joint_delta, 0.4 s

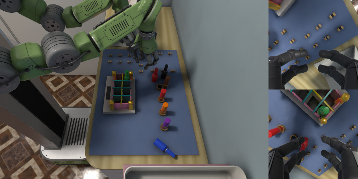R joints -28 15 59 35 50 -134 -54, 544 52 1027, 3 2 -100, -67 74 -1, 37, tips 18 -27 147, 18 27 147, -18 26 147, -18 -26 147. L joints 3 -26 64 80 125 142 81, 463 216 999, 14 0 -99, -76 64 -11, 21, tips 18 18 130, 18 -19 131, -18 -19 131, -18 19 131. Torso joints 809. Base. Camera 480 -461 1570, 2 55 -83, 100 -1 2

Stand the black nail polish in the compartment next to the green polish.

R524761252410387693456501t500499500i500500500m500500500r500500500 L501498501501500501499501t500500500i500500500m500500500r500500500 B500500500
